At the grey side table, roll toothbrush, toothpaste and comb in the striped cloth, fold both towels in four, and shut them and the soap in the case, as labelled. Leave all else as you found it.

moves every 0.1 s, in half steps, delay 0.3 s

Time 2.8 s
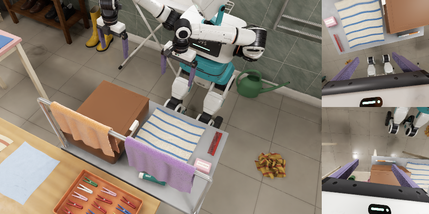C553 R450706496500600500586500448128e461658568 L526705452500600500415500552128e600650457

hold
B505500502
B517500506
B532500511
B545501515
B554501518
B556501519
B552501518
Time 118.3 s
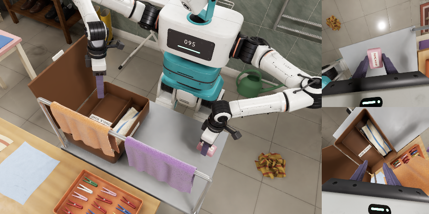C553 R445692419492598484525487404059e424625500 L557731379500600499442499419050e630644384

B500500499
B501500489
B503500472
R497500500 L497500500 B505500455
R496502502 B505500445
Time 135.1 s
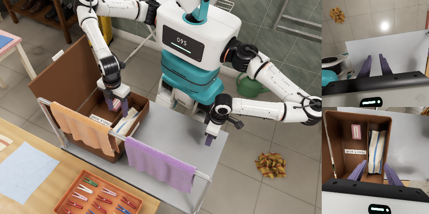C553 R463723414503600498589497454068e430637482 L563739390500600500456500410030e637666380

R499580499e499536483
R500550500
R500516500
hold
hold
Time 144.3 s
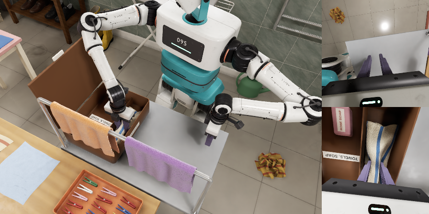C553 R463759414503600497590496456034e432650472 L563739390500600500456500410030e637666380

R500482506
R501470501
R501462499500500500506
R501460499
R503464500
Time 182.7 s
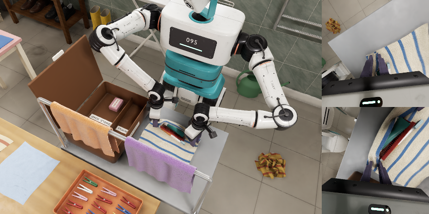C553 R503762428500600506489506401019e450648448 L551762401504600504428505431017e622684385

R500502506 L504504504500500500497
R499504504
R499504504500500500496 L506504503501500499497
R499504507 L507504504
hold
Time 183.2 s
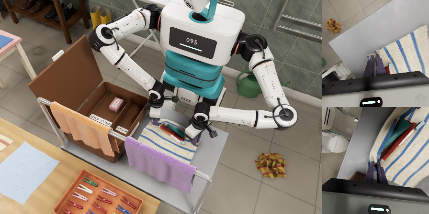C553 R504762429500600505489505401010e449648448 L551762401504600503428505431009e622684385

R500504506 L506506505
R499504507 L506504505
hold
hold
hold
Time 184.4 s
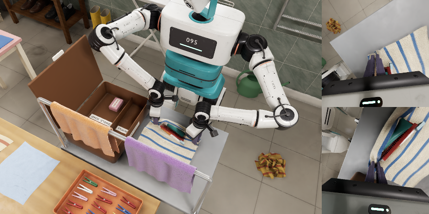C553 R504762430500600505487505401007e449647448 L552762402503600503429505430007e623684386

R497482497496512502500 L500484494496488502500
R497484497497510500500 L500486494496488502500
R497490497499506501500 L500490497
L500496500
hold
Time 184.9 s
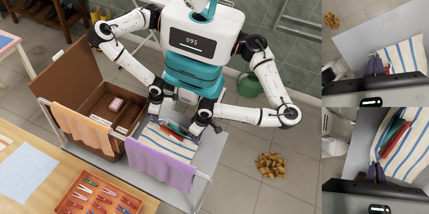C553 R503758429500600501477501403007e448644450 L552758401500600501437501422007e625683386

hold
L500502500500498500500
R500506503500502500500 L501506501
R502512504500504500500 L503512503500496500500
R502516504500504500500 L503516503
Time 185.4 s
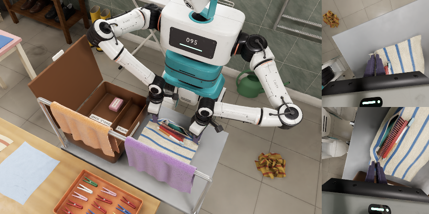C553 R503758429500600501476501403007e448644450 L552758401500600500438500421007e626683386

R502518504500504500500e497520497 L503518503500496500500
R502516504500504500503e497518497 L502514504500494500504
R500508503500504500500e499510499
R500500503500504500512e500504500 L502502504500496500513
R500500503500504500500
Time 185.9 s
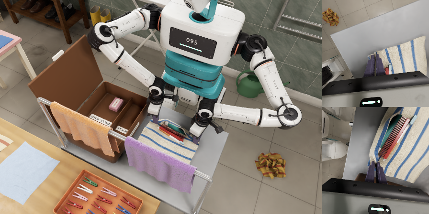C553 R503761430500600501473501404007e448647449 L553761402500600501441500419007e626684387

R502500504500504500512 L503500503500496500523
hold
R503492503500504500500 L502492504500496500500
R503480505500506500500 L502482507500494500500
R508474515499508501500 L506474514497492500500
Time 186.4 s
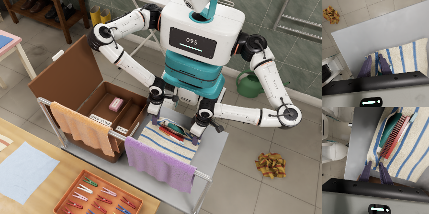C553 R504762431500600501469501405029e448648449 L553761403500600501444500417030e626685387

R514476526496510502500 L513476528496490502500
R513486528493508502500 L514486526495492503500
R506494514 L506494514
hold
hold
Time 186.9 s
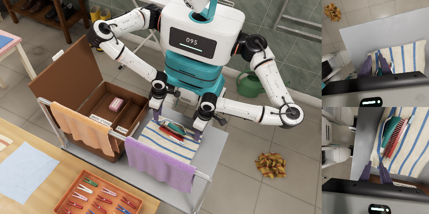C553 R506756436499600498463498407029e448644450 L556756407498600497450497414030e628684387

hold
hold
R505512507490508505497 L504514517490492505497
R509524514481514510500 L506524529481486510500
R511522512483510507500 L506522524485490508500
R504518504 L502518510
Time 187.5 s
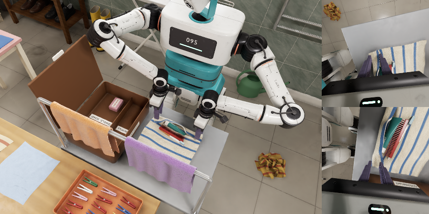C553 R506756436498600496462496408029e449644449 L555756408498600496451496413030e629685388

R499518499e505510494 L499518501
R500516500e504508496 L499516499
R501510501e503506497 L500510500
R500504500
hold
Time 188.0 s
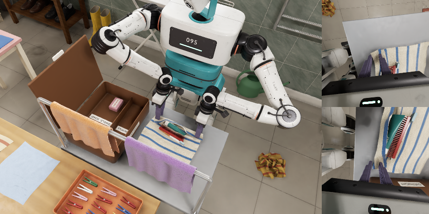C553 R508762438494599488457486411026e453649445 L556762412494599488456486411027e628689389

hold
hold
R500502500 L500504500
R500504500
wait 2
R500504500
hold
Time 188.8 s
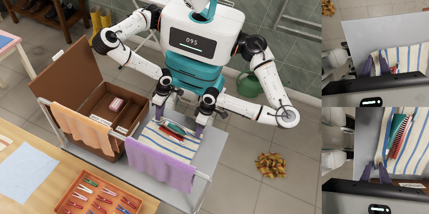C553 R508763438494599488457486411026e453649445 L556763412494599488456486411027e628689389

hold
R500504500501500499497 L501504499500500500496
R499502499
hold
R499504499
hold
R500504500
R500504500500502500496 L500504500501500499496
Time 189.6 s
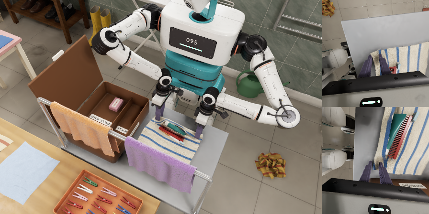C553 R508763438494599488457486411024e453649446 L556763412494599487456486411023e629689389

hold
R500504500501500501497 L501504499
hold
R500506500501500499497 L501504499501500501495
L500504497
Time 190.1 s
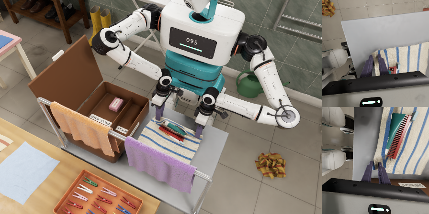C553 R507763438494599487456486411017e453649445 L556763412494599488456486411019e628689389

R499504501501500499496 L499506499500500500495
hold
R500506500503500500496 L501504499501500499496
hold
R499506499500500500497 L501506499501498499497
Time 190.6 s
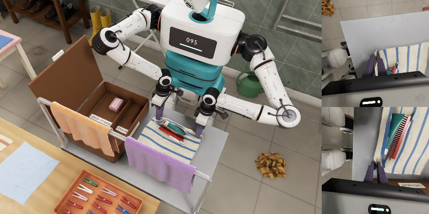C553 R507763437494599487456486411012e453649446 L556763412493599487456486411012e629689389

R499504499500500500500 L500506497
hold
L500504497500500500500
R499506499
L500506497
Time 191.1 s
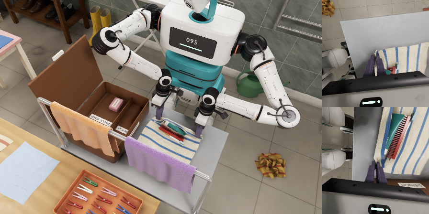C553 R507763437494599487456486411007e453649445 L556763411494599488456486411009e628689389

R499504499
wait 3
R497492497504500498500 L500492494504500498500
R496480496507500495500 L501480490508500497500
R496472496508500494500 L499472489508500497500
R494470497508500497500 L500470492507500495500
R494474495507502498500 L497474489507500495500
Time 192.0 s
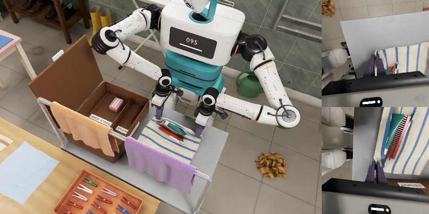C553 R507761437495599490456488411006e451647447 L556761411495599490456488411008e629688389

R494478492505502497500 L495478485507500495500
R494480492505500497500 L495480485505500497500
R494482492507500498500 L493480483504500498500
R492482491507500498490 L495482485505500497500
R494482492 L495482485505500497500
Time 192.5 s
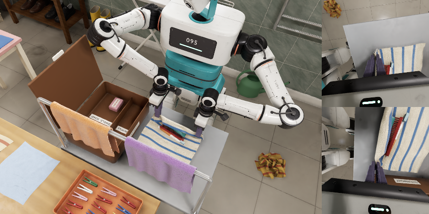C553 R505754435498600496456496411006e447642451 L555754407498600497456496410008e628683387

R496488496503500500500e497488506 L497488492
R499496499e503490500
L501500499
R500502500500500500500
hold
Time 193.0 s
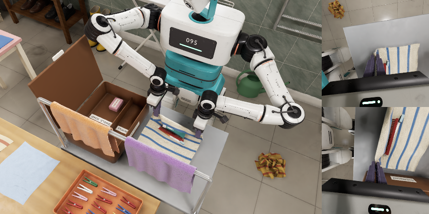C553 R504750433500600500456500410005e446639453 L554750404500600500456500410008e627681386

hold
hold
hold
R499500501
hold
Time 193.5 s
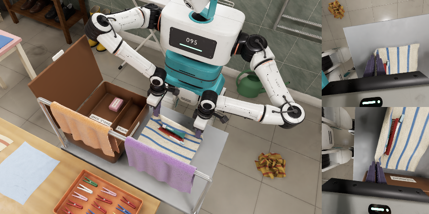C553 R504750433500600500456500410005e446639453 L554750404500600500456500410008e627681386

hold
R495494490500502500500 L495494488500504500500
R489488479500506500500 L487488475500506500500
R486486474500508500500 L484486470500506500500
R486488474503506500500 L486488471501506499500
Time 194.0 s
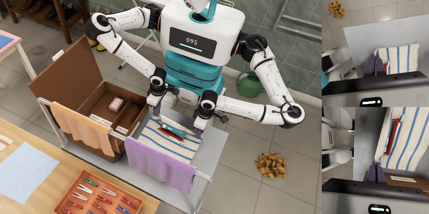C553 R504750433500600500455500410005e446639453 L554750404500600500455500410008e627681386

R487496475505506497500 L487496472504506496500
R487506475510506495500 L486504471508506494500
R487512475511504494500 L487510470511504494500
R489510477511504494500 L487510472511504494500
R494506486 L493506483507502495500
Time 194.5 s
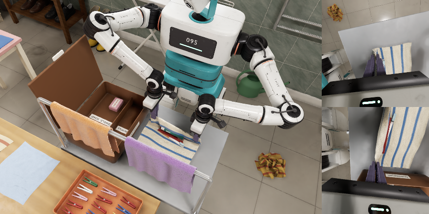C553 R501748426502600503450503413004e444641455 L550748396502600503450503413008e622679384

R498502496503502500500
hold
R499500501500500500500
R499500501
hold
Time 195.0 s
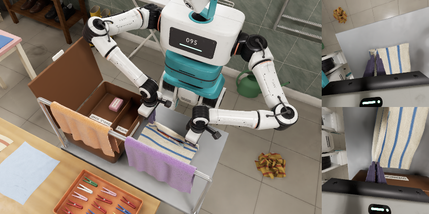C553 R499749422505599509448511415004e443644454 L548749392506599509449511415008e619680383

hold
hold
hold
hold
R492512488504502498500 L494514486503502497500
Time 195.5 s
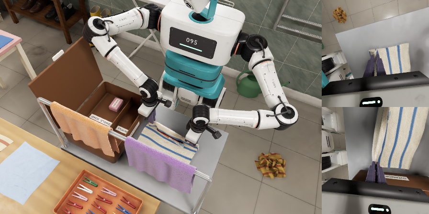C553 R499749423505599509448510415004e443644455 L548749392506599509449511415008e619680383

R489526477507504495500 L489528474507504495500
R490530481 L490530478505504497500
R495526493 L497526489
R500524500 L498524496
R497524500501500501500 L500524497
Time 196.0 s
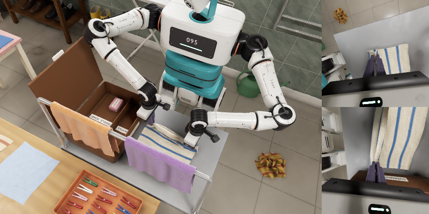C553 R497753419508599512447514416004e443648453 L546753388508599512448515416008e616682383

R496516499 L500516497
hold
R497502503
hold
hold
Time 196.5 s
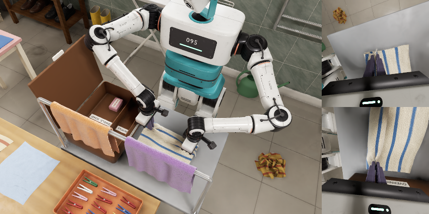C553 R497758419508599512447515416004e443651452 L545758388507599513447515416008e615684384

R497506503500500503510 L501506499499500499504
R496510504500500503513 L501508499499500499509
hold
hold
hold
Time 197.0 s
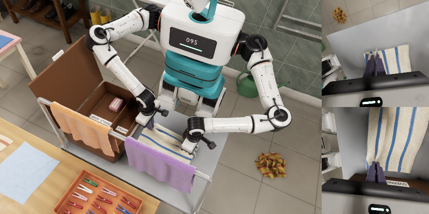C553 R497758419508599511447514416004e444652452 L545759388507599512447514416008e615684384

R501500499500500500505 L500500500497500500505
hold
R501494499500500500503 L500494500500500500504
R497474495499498501500 L498474496499498501500
R494458486496496502500 L494458489497496503500
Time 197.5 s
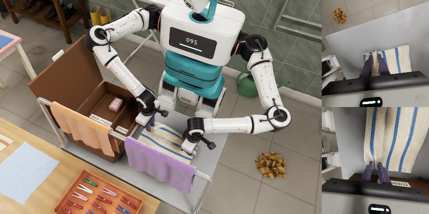C553 R497759419507599512447514416022e444652452 L545759387508599511447514416022e615684384

R481470464496494502500e506480500 L484470470496494502500
R471494442497492503500e512500489 L475494450497492500500
R466506430499492501500 L470506438499492501500
R466508430499492501504 L470506438497492503503
R466506430496494502500 L470506438496492502500
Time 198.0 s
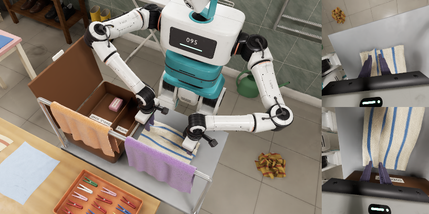C553 R494753414505599510450511414025e445648452 L543753383506599509450511414026e613681383

R468508434496494502500 L471508442496494502500
R476516449 L478514456
R485524465499498501500 L486522471
R487526475 L490528478
R487526478 L492526482
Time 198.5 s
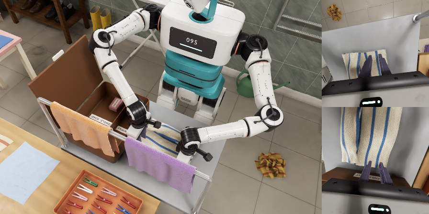C553 R485755395504600509455509411029e449656447 L535755367504600508456509411029e603681382

R492516485 L494516489
hold
hold
L501500501500498500500
hold
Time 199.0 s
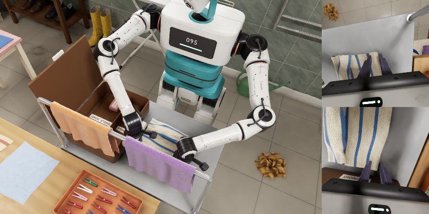C553 R483761389503600509456509411029e452661445 L533761362504600508456509411029e600683383

hold
R501510501 L500510500
R501518501 L500518500
R503514500 L499514501
hold
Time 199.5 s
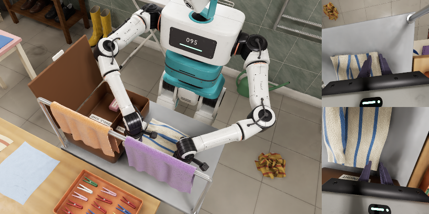C553 R483761389503600508456509411029e452661445 L533761362504600508456509410029e600684383

R500500500
hold
hold
R500504500 L500502500
R500506500 L500504500
R500506500 L500506500
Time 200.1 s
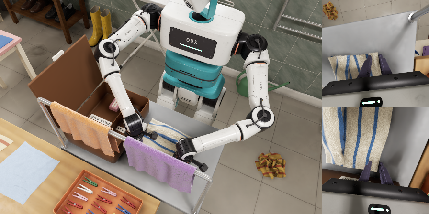C553 R483763390503600508456509411029e452662445 L533763362504600508456509410029e599684383

R500508500
L500504500
L500506500
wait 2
R501508501500500500494 L500506500500500500495
R500508503
R502508504501500499490 L501506501500500500490
L500506503500500500490
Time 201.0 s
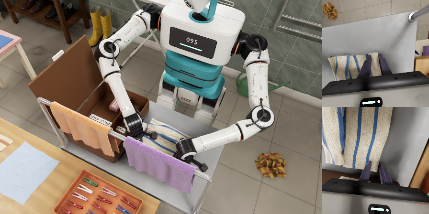C553 R483763390503600508456508411029e452662445 L533764362504600508456509410029e599685383

R500506503500500500496 L502506504501500499490
L501506501500500500497
R500508503500500500495 L501506501500500500491
L503506503500500500491
R500508503500498500497
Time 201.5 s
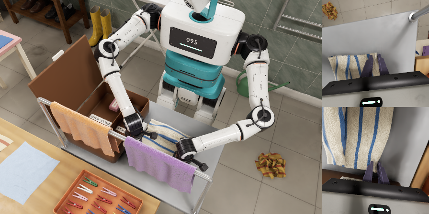C553 R483763390504600508455508411016e452662445 L533764363504600508456509410019e600685383

L501508501500500500497
R500508503501500501497 L503510503
R502508504
R502508504 L503508503501500499495
R500508506 L503508505
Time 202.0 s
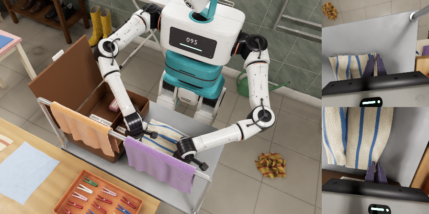C553 R483763390504600508456508411006e452662445 L533763363504600507456508411010e600685383

R500508506500500500500
R500508503500500500490 L503510500
R500508503
L503510500500500500490
hold
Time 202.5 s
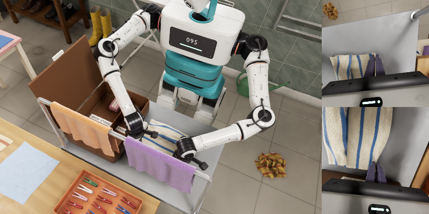C553 R484763391504600507456508411005e451661445 L533763364504600507456509411005e600685383

hold
hold
hold
R500494506 L504496501
R502478510503500500500 L506478505
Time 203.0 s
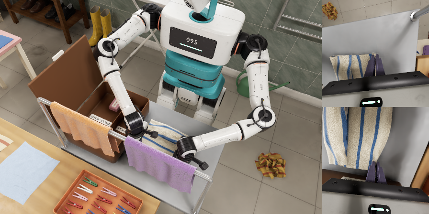C553 R484763391504600507456508411005e451661445 L533763364504600507456508411004e601685383

R505458515 L509456511
R508440521 L511438518
R511442523 L513444525
R511454526499500501500 L514456526500500500500
R513462528 L514462526
